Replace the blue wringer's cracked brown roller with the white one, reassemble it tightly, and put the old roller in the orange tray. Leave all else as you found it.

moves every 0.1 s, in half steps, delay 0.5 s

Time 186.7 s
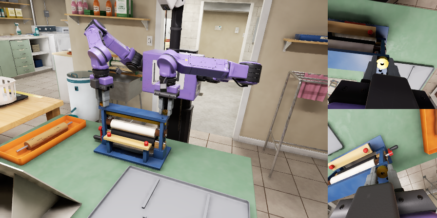C524 R442591458500600500417500556027e416517536 L513591444500600499592500460027e596544455

L500500502
hold
hold
hold
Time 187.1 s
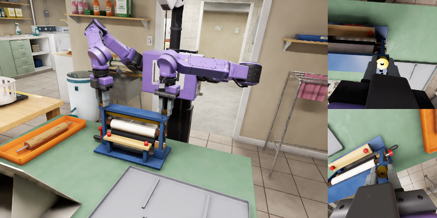C524 R442591458500600500418500557027e416517536 L513591444500600499590500457027e596545455

R500478502 L500476500
R499456504 L504452503
R498436516e502482527 L517430511
R495434536e494482540 L533424525
R491436561e484482562 L554428541
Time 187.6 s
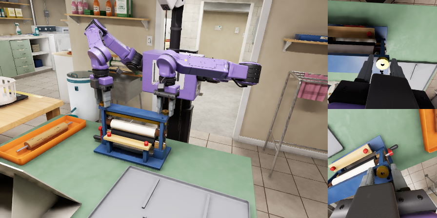C524 R442591458500600500419500558043e416517536 L513591444500600499590499455043e595545455

R488444581e477482582 L571436551
R485454597e472490593 L582448557
R484460603e469502596 L582456559502500500500
R484466603e458526591 L569468549
